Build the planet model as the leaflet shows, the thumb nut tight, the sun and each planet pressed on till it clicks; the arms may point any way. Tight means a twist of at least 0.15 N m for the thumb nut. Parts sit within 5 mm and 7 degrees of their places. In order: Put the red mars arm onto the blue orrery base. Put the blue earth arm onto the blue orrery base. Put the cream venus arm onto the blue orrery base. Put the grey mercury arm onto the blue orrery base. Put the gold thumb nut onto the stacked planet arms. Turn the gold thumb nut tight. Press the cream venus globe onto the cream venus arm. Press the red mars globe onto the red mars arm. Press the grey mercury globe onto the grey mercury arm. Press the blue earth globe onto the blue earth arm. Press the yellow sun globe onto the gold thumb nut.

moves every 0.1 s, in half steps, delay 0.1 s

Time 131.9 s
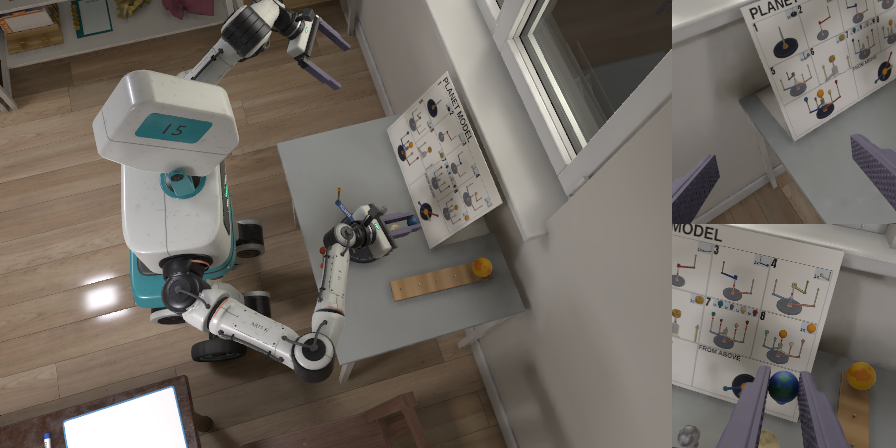C569 R560859393576553539545500411027e497805295 L514847503572568483480496402128e459753457

R410474557498492500500e514480538
R410476557498492500500e516482546
R408480558500490500500
R408494558500490502500
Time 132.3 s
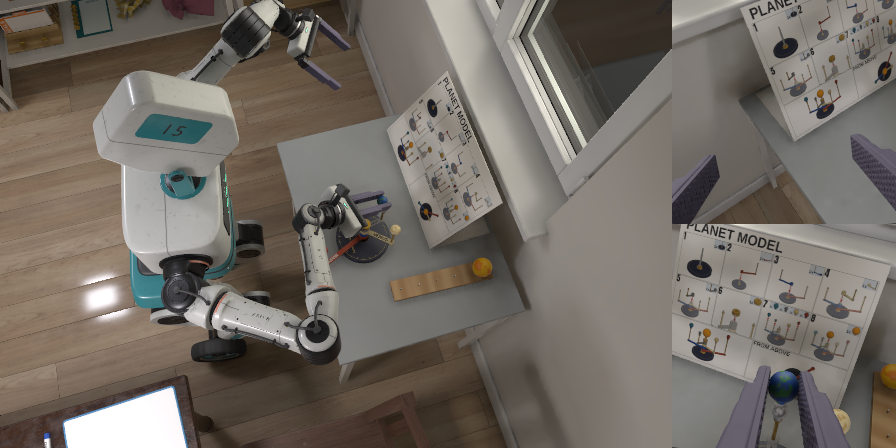C569 R539853406573553543551499414027e500800303 L514847503572568483480496402128e459753457

R409512555500490502500
R415534552500490500500
R426546546500492500500
R444546534500494500500
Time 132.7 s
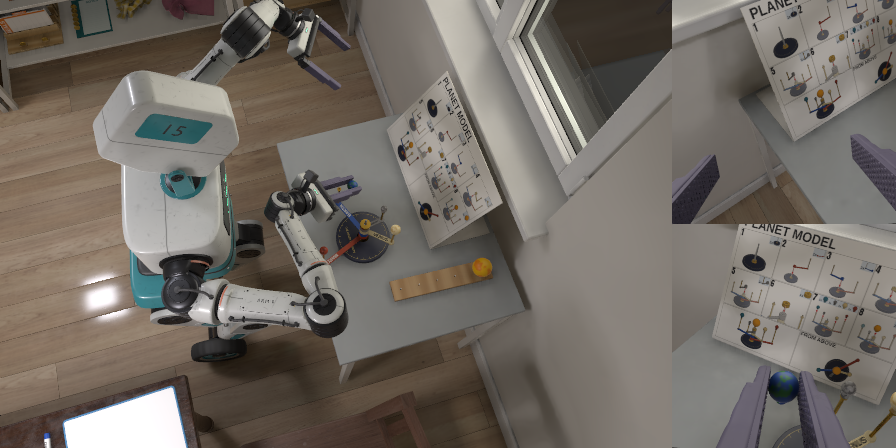C569 R520857418570553548557500418027e503801317 L514847503572568483480496402128e459753457

R464538522500496500500
R482522512
R495506503500498500500
R500500500
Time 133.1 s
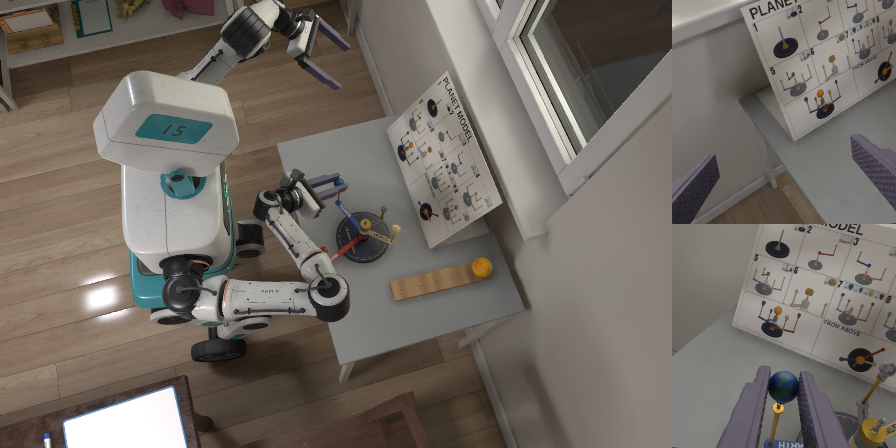C569 R513864422569553550559500419027e505807327 L514847503572568483480496402128e459753457

R502500500
hold
R502504502
R502508502
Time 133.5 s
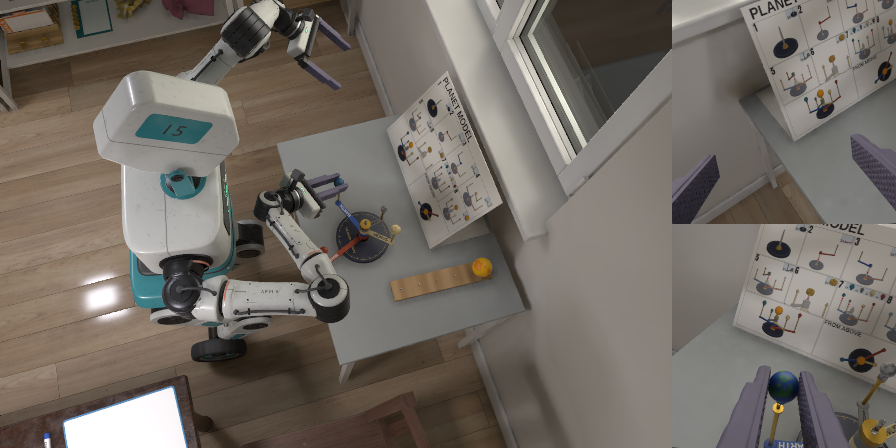C569 R514864422568553550559500419027e505807326 L514847503572568483480496402128e459753457

R502512502
R502512502
R500512502
R500512500
